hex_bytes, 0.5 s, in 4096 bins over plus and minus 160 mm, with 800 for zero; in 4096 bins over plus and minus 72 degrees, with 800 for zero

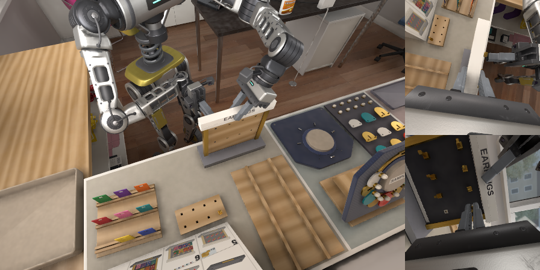R 16 491 400, 52 0 -85, 0 -100 0, 5. L 89 444 374, -47 86 -17, -34 0 94, 26. Base. Camera 1491, -2 83 55, 100 3 0

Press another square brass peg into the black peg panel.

7D680588081280F800FFF7F77FB819800800800FFF800800800
